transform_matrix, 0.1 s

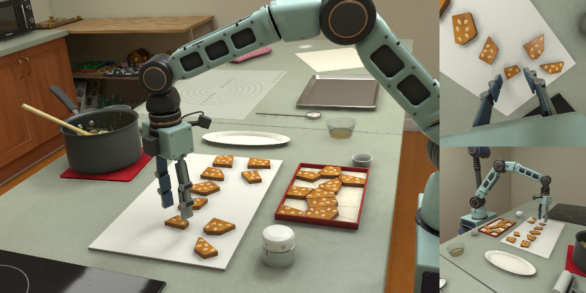R 577 147 63, 0 0 -100, -87 49 0, 59. Base. Camera 130 945 574, 36 -85 -39, -93 -36 -8
matrix: -0.493 -0.870 0.000 0.577 -0.870 0.493 0.004 0.147 -0.004 0.002 -1.000 0.063; gripper: 0.059
base: 0.000 0.000 0.000

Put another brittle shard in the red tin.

matrix: -0.493 -0.870 -0.001 0.577 -0.870 0.493 0.004 0.147 -0.002 0.003 -1.000 0.064
